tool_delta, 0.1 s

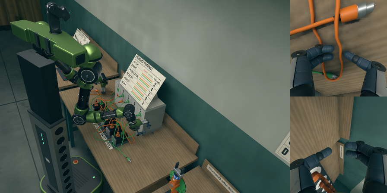R 144 1124 1132, 79 57 23, 47 -81 36, 30, tips 0 -24 129, 12 22 130, -12 23 130. L -277 1358 1865, 7 100 1, -6 -1 100, 21, tips 0 20 129, 12 -19 131, -12 -19 131. Base. Camera 1359, 7 59 81, 99 -11 0

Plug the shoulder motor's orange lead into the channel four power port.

R500500500500500500500t500500500i500500500m500500500 L500500501500500500492t500496500i500505500m500505500 B500500500
